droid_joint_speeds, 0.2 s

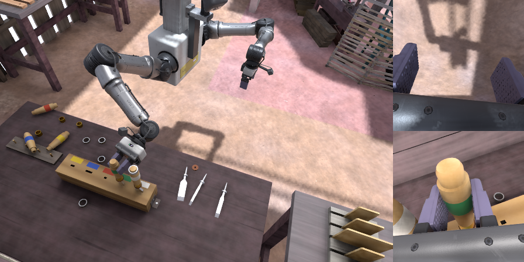R joints 16 131 -45 107 39 -77 -62, 262 -804 205, -8 -98 -17, -100 8 0, 31. L joints 104 18 -85 103 105 -96 86, 449 0 108, 0 0 -100, 0 -100 0, 94. Torso joints 93. Base. Camera 678 -1064 983, -26 56 -79, 87 49 6

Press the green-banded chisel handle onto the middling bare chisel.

[-0.01, -0.04, -0.03, 0.03, -0.04, -0.03, 0.06, 1.00, 0.00, 0.01, 0.00, 0.01, 0.00, -0.01, 0.00, 0.00, -0.002, 0.000, 0.000, 0.00]
